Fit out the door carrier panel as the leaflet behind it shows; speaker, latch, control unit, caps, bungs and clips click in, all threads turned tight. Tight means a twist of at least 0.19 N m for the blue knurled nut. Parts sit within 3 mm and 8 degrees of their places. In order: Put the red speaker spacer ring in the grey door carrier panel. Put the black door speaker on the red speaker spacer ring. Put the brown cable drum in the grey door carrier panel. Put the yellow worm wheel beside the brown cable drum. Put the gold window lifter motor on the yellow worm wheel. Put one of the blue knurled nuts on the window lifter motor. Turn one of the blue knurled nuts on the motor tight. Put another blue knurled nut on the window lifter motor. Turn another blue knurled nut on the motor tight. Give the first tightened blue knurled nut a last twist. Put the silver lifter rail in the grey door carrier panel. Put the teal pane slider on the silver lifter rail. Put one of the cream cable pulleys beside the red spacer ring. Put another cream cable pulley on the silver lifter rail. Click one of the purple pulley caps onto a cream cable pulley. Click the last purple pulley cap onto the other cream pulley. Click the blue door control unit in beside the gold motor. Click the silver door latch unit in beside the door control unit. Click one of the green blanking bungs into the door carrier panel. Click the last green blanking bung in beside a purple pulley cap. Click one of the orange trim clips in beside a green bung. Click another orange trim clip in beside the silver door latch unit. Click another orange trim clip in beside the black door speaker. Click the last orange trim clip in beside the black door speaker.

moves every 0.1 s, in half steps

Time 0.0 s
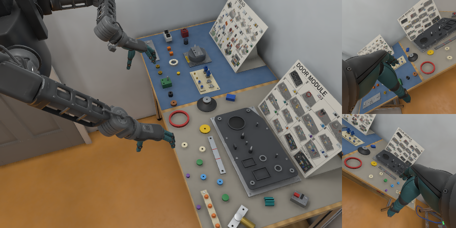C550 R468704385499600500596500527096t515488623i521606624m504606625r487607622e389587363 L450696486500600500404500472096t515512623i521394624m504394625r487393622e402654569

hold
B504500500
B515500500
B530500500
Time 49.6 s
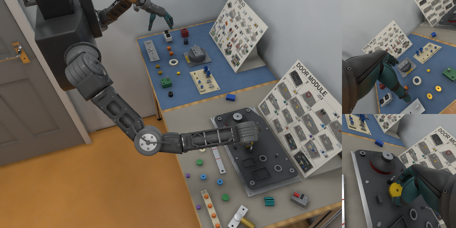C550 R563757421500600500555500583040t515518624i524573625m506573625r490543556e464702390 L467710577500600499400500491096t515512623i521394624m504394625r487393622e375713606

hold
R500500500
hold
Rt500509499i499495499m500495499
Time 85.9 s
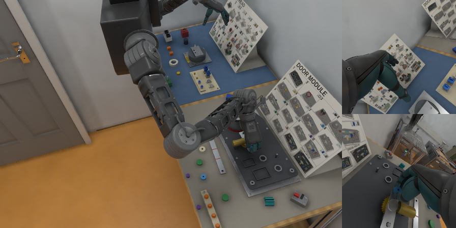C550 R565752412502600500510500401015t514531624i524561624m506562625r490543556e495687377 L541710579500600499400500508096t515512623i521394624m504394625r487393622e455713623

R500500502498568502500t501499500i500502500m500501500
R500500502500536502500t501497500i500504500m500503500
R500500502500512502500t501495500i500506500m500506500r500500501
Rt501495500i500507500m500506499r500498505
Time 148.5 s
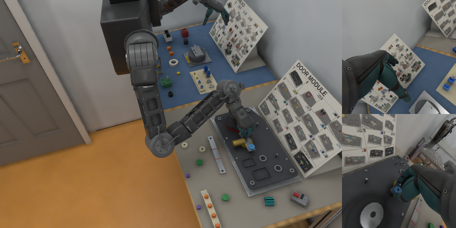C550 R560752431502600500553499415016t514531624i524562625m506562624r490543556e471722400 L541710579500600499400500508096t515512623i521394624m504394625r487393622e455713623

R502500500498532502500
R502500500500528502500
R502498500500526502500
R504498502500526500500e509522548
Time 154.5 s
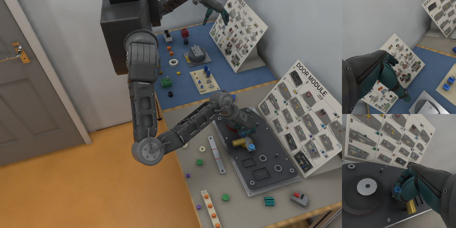C550 R559752431502600502593499463016t515532624i524563625m507562624r490543556e463704380 L541710579500600499400500508096t515512623i521394624m504394625r487393622e455713623

R502498500498618500500e545614618
R502498502498610500500
R502498502498578500500
R502498500498546500500
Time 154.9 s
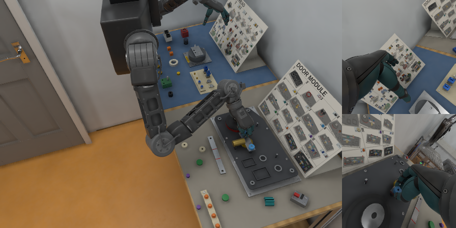C550 R560752431502600500551499414016t514532624i524562625m506562625r490543556e471723401 L541710579500600499400500508096t515512623i521394624m504394625r487393622e455713623

R502498500498528500500
R502498500498526500500t504515496r500501500
R502498500500526502500
R504498500500526500500e505528558
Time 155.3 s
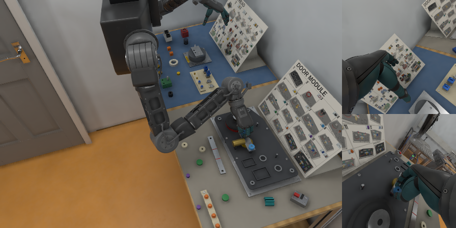C550 R560752431501600500534499406016t514531624i524562625m506562624r490543556e475726408 L541710579500600499400500508096t515512623i521394624m504394625r487393622e455713623

R504498500500526500500e485548613
R500500500500526500500t504517495i499492498m499494498e481546627
R500500500498530500500t502510497i499495499m500496499e493530623
R502500498498542500500t500501500i500499500m500499500e508518636
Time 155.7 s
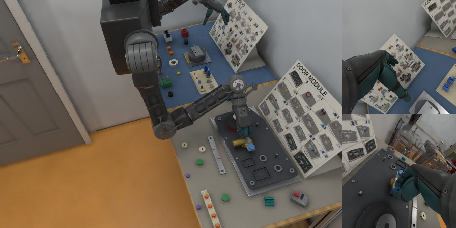C550 R560751431502600499514499401016t514531624i524562625m506562625r490544556e473734430 L541710579500600499400500508096t515512623i521394624m504394625r487393622e455713623

R500502498498548500500t500498500i500501500m500502500e518508637
R498502502500532502500t500497500i500504500m500504500
R498502500t501495500i500505500m500505500
R498502498498502500500
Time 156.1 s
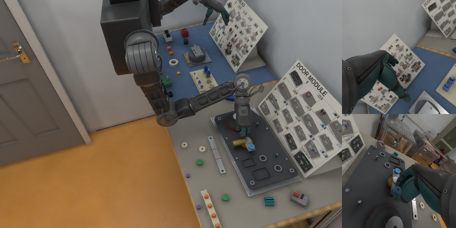C550 R560751431501600499495499400024t514527624i524567625m506565624r490544556e475734448 L541710579500600499400500508096t515512623i521394624m504394625r487393622e455713623

Ri500502500m500504500
hold
R500500496500492500500m500504500
R502500496500470500500
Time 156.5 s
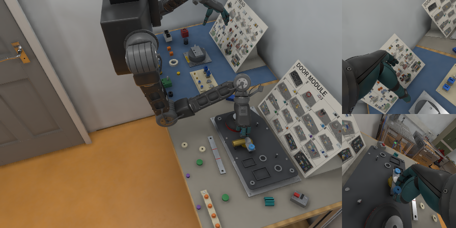C550 R560751431501600498498498400027t514525624i524568625m506566624r490544556e475735447 L541710579500600499400500508096t515512623i521394624m504394625r487393622e455713623

R502498496500442500500
R500500496502412500500
R498500498502392500500m501505502
R496498498502382500500m500501501r500499502e419484389
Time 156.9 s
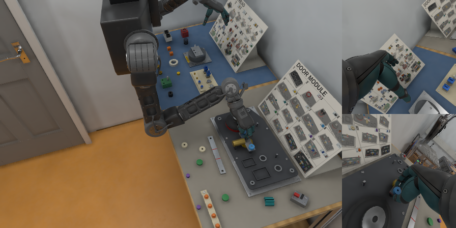C550 R560751431501600500557499418029t514525624i524568625m507570625r490544556e463735435 L541710579500600499400500508096t515512623i521394624m504394625r487393622e455713623

R498496500500382500500m500499501r500499505
R500496500500382500500i500501500r500499505
R500496500502380500500m500499500r500499505
R500496500504380500500t501500500r500498504
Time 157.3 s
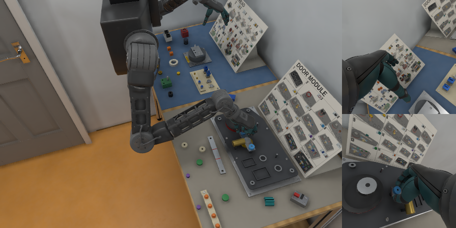C550 R560751431500600500599500486029t514525624i524568625m506569625r490542562e452728410 L541710579500600499400500508096t515512623i521394624m504394625r487393622e455713623

R500496500504382500500r500498504
R500496500502382500500r500499503
R502498500502382500500
R502498498504382500500r500500501e566426424
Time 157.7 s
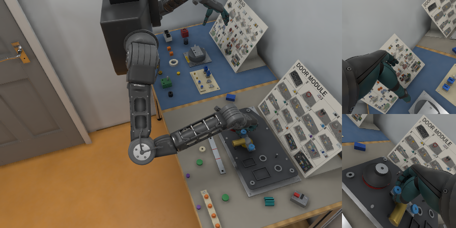C550 R559751431499600500578501563029t515525624i524569625m506568625r490540565e457711386 L541710579500600499400500508096t515512623i521394624m504394625r487393622e455713623

R502496500504382500500
R502496502504382500500e591472483
R502498500502382500500
R502498502502382502500
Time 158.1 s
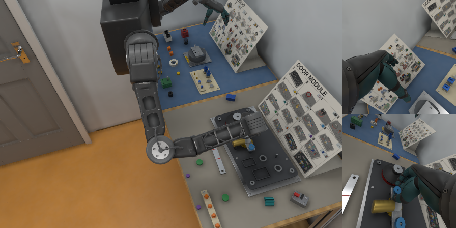C550 R560751431499600501507499600028t515526624i524569625m506568625r490540566e474704381 L541710579500600499400500508096t515512623i521394624m504394625r487393622e455713623

R502498500500382502500
R502498502500382502500
R500500504500382500500t500505500i500495500m500495500
R500500506500382500500e594466529
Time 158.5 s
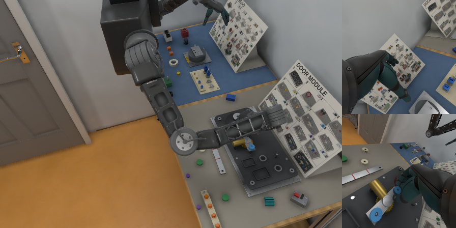C550 R560751431499600500432499574024t515527624i524566626m506566625r490540566e494703387 L541710579500600499400500508096t515512623i521394624m504394625r487393622e455713623

R502502502500388502500i500495500m500495500e583454519
R502500496498406502500t499500500i500494500m500495500
R500502500498440502500t499500500i500498500m500499500e535484516
R498502500500494500500t500506498i499495498m500497498r500500499
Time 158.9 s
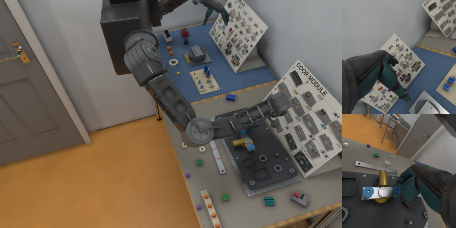C550 R560751431499600499404499527019t515529624i524563626m506562625r490540566e507696391 L541710579500600499400500508096t515512623i521394624m504394625r487393622e455713623

R502502496500546500500t501513496i498494497m500496497r500500497
R500502496500586500500t502517495i498491497m500493497
R500500498500608500500t503514496r500500497
R498500498500618500500r500500497e422482440
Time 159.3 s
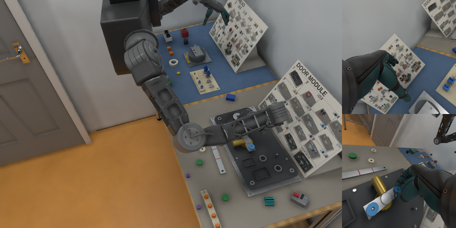C550 R560752431498600500428499569016t514532623i524563625m506562624r490540563e499696385 L541710579500600499400500508096t515512623i521394624m504394625r487393622e455713623

R498500498500620500500
R498500498502620500500r500500497
R498500498502618498500r500501497
R498500498502612498500
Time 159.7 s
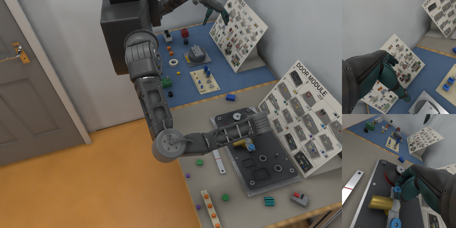C550 R560752431499600500511500599015t514532624i524563625m506562625r490541559e483688373 L541710579500600499400500508096t515512623i521394624m504394625r487393622e455713623

R500500498500604498500
R500500500502590500500r500501498
R500500500502574500500
R498500500502564498500
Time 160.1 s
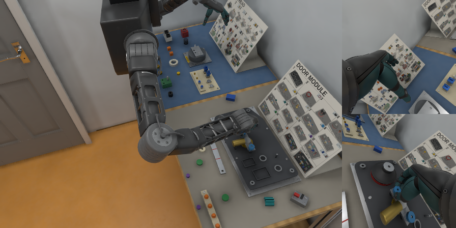C550 R559752430499600501565500576015t515532624i524563625m506562624r490542557e475672366 L541710579500600499400500508096t515512623i521394624m504394625r487393622e455713623

R498500502502560498500r500501499e494466492
R498500504502560500500e480506497
R498500504502562500500e460558506
R498500502502566500500
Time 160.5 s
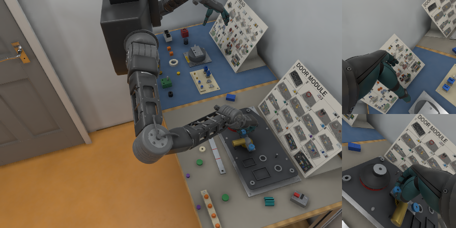C550 R559752430500600501591499543015t514532624i524562625m506562624r490543556e472672365 L541710579500600499400500508096t515512623i521394624m504394625r487393622e455713623

R500500502500576500500
R500500502500594500500
R500500502500610500500
R500500502500618498500
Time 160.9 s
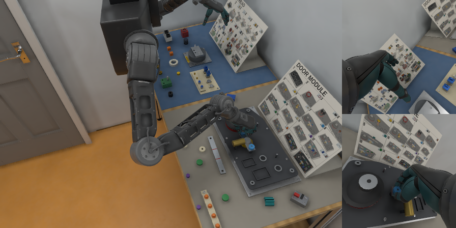C550 R559752431501600501597499477015t515532624i524562625m506561624r490543556e463698375 L541710579500600499400500508096t515512623i521394624m504394625r487393622e455713623

R502500502500618500500
R502500502500618500500
R502498502498602500500e554580609
R502498504498568502500
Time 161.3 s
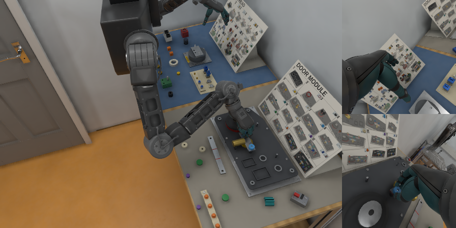C550 R560752431502600500556499417015t514531624i524562625m506561624r490543556e470721398 L541710579500600499400500508096t515512623i521394624m504394625r487393622e455713623

R502500502500540502500
R502500502500528502500
R502500502500526500500
R502500502500526500500e514516537
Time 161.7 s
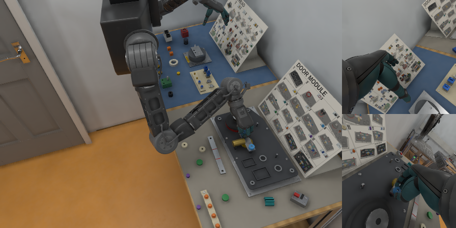C550 R560752431502600500539499408015t514531624i524562625m506561624r490543556e474725406 L541710579500600499400500508096t515512623i521394624m504394625r487393622e455713623

R506498504500526500500e500534576
R504498502500526500500t504515496i499494498e483550625
R500500500500526500500e485542625
R500500500500534500500t502507498i499497499m500497499e497528626
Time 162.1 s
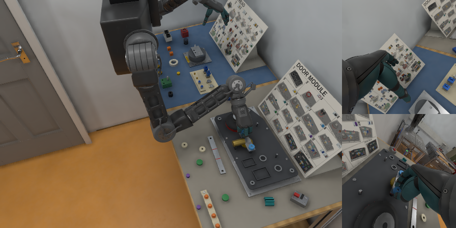C550 R560751431502600500519499402015t514532624i524562625m506562625r490543556e472733426 L541710579500600499400500508096t515512623i521394624m504394625r487393622e455713623

R502500498498548500500t499499500i500499500m500499500e514514643
R500502502498544500500t500497500i500502500m500503500e519504627
R500502502500524502500t500496500i500505500m500505500
Rt501496500m500504500
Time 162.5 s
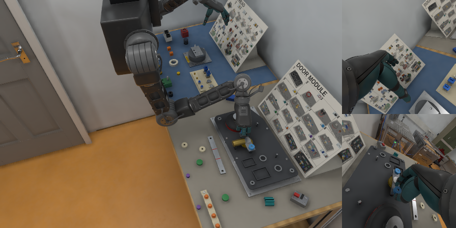C550 R560751431501600499495499400022t513528624i524565625m506564624r490543556e475734448 L541710579500600499400500508096t515512623i521394624m504394625r487393622e455713623

Rt500497500m500503500
Rm500504501
R500500500500488500500m500504501
R500500498500464500500m500504501
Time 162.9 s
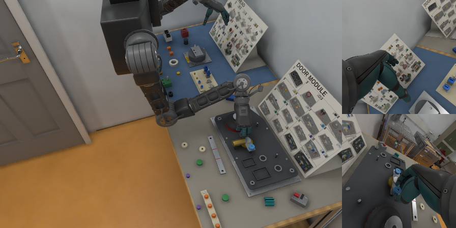C550 R560751431501600499501499400025t513526624i524567625m506565624r490543556e475735447 L541710579500600499400500508096t515512623i521394624m504394625r487393622e455713623

R500500496500432500500m500504501
R500500496500404500500m500505501
R498500498500388500500
R498496500502382500500t501500500i500501500m500501500r500499503e421480384
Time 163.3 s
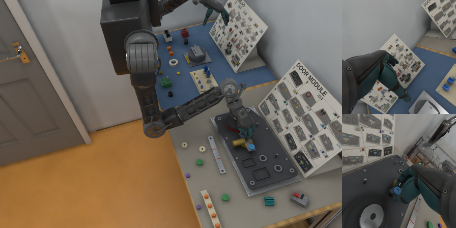C550 R560751431501600499562499422028t513526624i524567625m506570625r490543556e462735433 L541710579500600499400500508096t515512623i521394624m504394625r487393622e455713623

R498496500502382500500t501499500i500502500m500499500r500499505
R500496498502382500500r500499505
R500498500502382500500t501499500r500499506
R500496500502382498500r500499505
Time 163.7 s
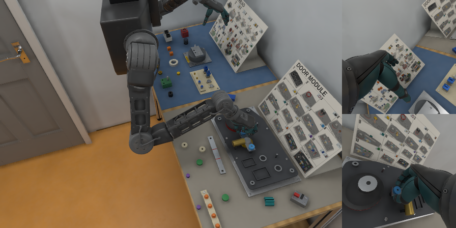C550 R560751431500600500600500492029t514525624i524569625m506569625r490541563e452727408 L541710579500600499400500508096t515512623i521394624m504394625r487393622e455713623

R500496500502382498500r500499504
R500498498502382500500
R502498498502382502500e557418405
R504496498504382502500
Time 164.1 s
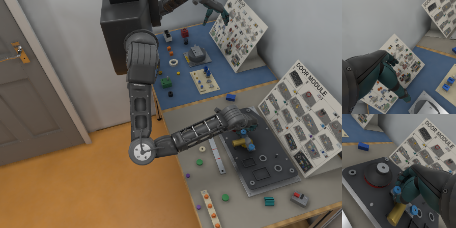C550 R559751430499600500574500568029t515525624i524569625m506569625r490541565e457710385 L541710579500600499400500508096t515512623i521394624m504394625r487393622e455713623

R504496500504382500500r500500501e586458465
R504498500502384500500
R502498502502382502500
R502498502502382502500
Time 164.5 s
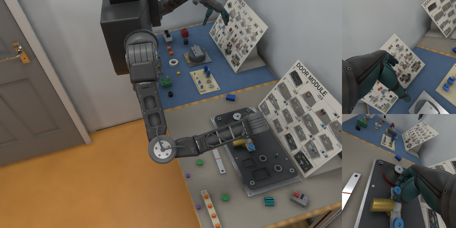C550 R560751431499600501501499600029t515525624i524569625m506569625r490541566e476703381 L541710579500600499400500508096t515512623i521394624m504394625r487393622e455713623

R502498500502382502500
R500500502500382502500
R500500504500380500500t500504500i500496500m500495500e596486538
R502500504500380500500e592460525
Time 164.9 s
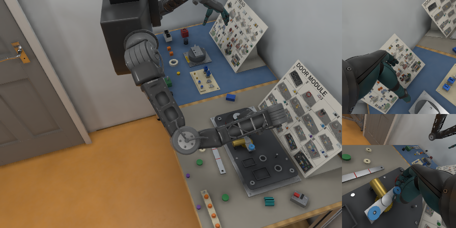C550 R560751431499600500427499569025t515526624i524567625m506566625r490541566e496702388 L541710579500600499400500508096t515512623i521394624m504394625r487393622e455713623

R502500500498394502500i500496500m500495500
R502500498498414502500t500503500i500495500m500495500e551472519
Rt500503500i500498500m500499499
R500502498500510500500i500501500m500501500
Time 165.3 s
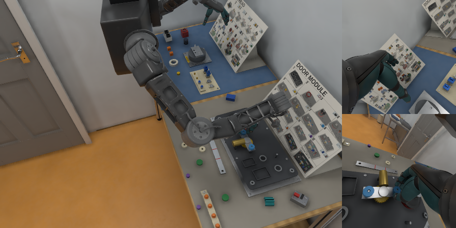C550 R560751431499600499404499527019t515530624i524564626m506563625r490541566e507696391 L541710579500600499400500508096t515512623i521394624m504394625r487393622e455713623

R500502496500562500500i499498499m500498499
R498502496500594500500t501507498i499494498m500493498r500500498e450494459
R498500498500610500500t502513496i498491498m500490497r500500497
R500498498500618500500t502515495
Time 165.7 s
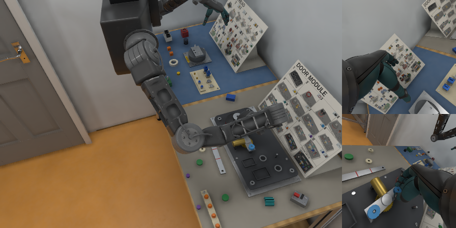C550 R560752431498600500440499580016t515531624i524562625m506563625r490541564e498695384 L541710579500600499400500508096t515512623i521394624m504394625r487393622e455713623

R500498498500620500500t502515495i499493498m500491497r500500497
R500498498502618498500r500500497
R500498498502614498500e420428437
R500498498500610498500r500500497
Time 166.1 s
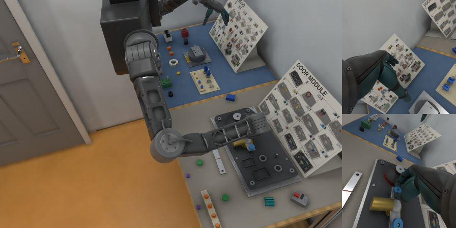C550 R559752431498600501517500599015t515532623i524562625m507563625r490541561e481687372 L541710579500600499400500508096t515512623i521394624m504394625r487393622e455713623

R500498498500602498500t502514496m499490496
R500498500502584498500
R500498500502568498500r500501497
R500498500502560498500
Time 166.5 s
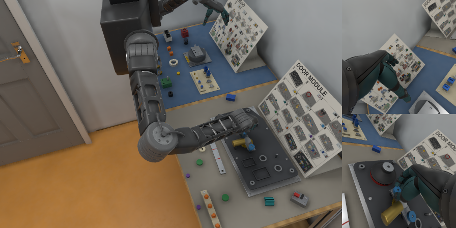C550 R559752430499600501567500574015t515532624i524562625m506562625r490541558e476670366 L541710579500600499400500508096t515512623i521394624m504394625r487393622e455713623

R500498502502560498500e488482495
R500498504502562500500r500501499e470532502
R500500502502564500500e455572511
R500500500500566500500
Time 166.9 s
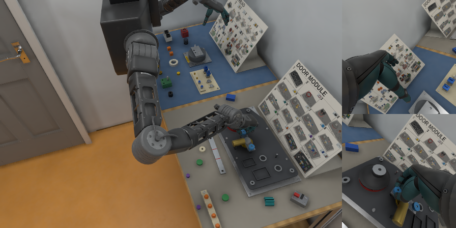C550 R559752431500600502592499539015t514532624i524561625m506562625r490542556e471674366 L541710579500600499400500508096t515512623i521394624m504394625r487393622e455713623

R500498500500580498500
R500500500500600498500
R500500500500614498500
R502498502500618500500
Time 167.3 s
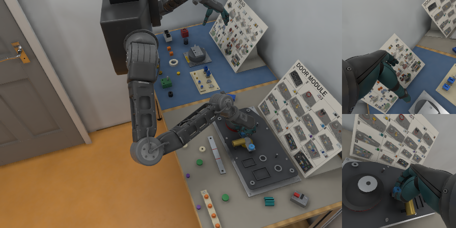C550 R559752431502600502596499470015t515532624i524562625m506562625r490542556e462701378 L541710579500600499400500508096t515512623i521394624m504394625r487393622e455713623

R502498502498618500500e541622614
R502498502498616500500
R502498502498590500500
R502498502500556500500
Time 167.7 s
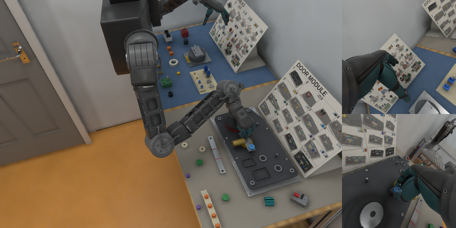C550 R560752431502600500557499418015t514531624i524561625m506562625r490542556e471722400 L541710579500600499400500508096t515512623i521394624m504394625r487393622e455713623

R502498500498534502500
R502498500498526502500
R502498500500526500500
R502498500500526500500e508518540
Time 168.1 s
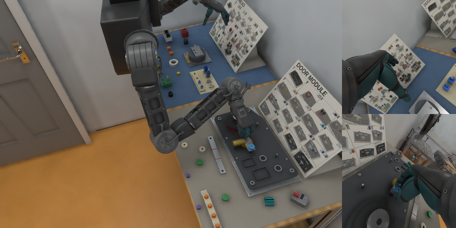C550 R560752431502600500536499407015t514531624i524561625m506562625r490542556e474725407 L541710579500600499400500508096t515512623i521394624m504394625r487393622e455713623

R504496502500526498500e493540593
R502498502500526500500e481550627
R500500500500528500500t503512496i499495498m500494497e487538621
R502500498498538500500t501504499i499498500m500497499e504522630
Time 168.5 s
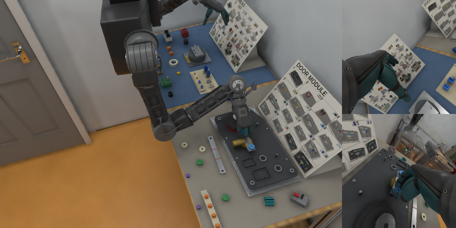C550 R560751431502600500517499401015t513531624i524561625m506562625r490542556e473733427 L541710579500600499400500508096t515512623i521394624m504394625r487393622e455713623

R500500498498548500500t500499500i500501500m500501500e517512645
R498502502500540502500t501498500i500504500m500504500e517502611
Rt501496500i500505500m500505500
R498502498498504500500t501495500i500506500m500505499r500499504
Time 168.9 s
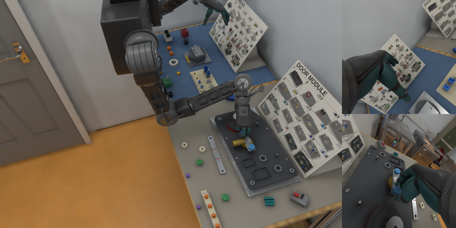C550 R560751431501600499495499400022t514528624i524565625m506564625r490542556e475734448 L541710579500600499400500508096t515512623i521394624m504394625r487393622e455713623

Ri500505500m500506500r500499505
R500500500500498500500i500503500m500507500r500499505
R502500498500480500500t501499500m500507501r500499505
R502498496500454500500r500499505
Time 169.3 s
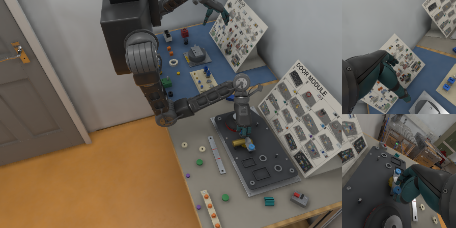C550 R560751432501600499503499400028t515525624i524569625m506568624r490541563e474734447 L541710579500600499400500508096t515512623i521394624m504394625r487393622e455713623

R500500496500422500500m501505502
R500500496502398500500m501506502
R498500496502386500500m501502501e417492391
R498496498502382500500m500498500
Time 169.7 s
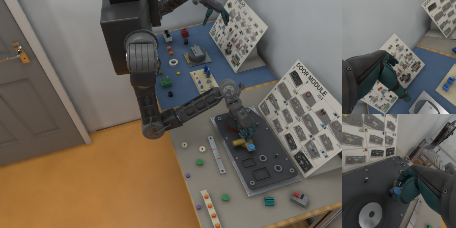C550 R560751431501600500566499425031t515525624i524569625m507572625r490540566e461735432 L541710579500600499400500508096t515512623i521394624m504394625r487393622e455713623

R498496500500380500500m500498500
R500498500502380500500m500498500
R500498500502380500500e470432362
R500496500502382500500m500499500
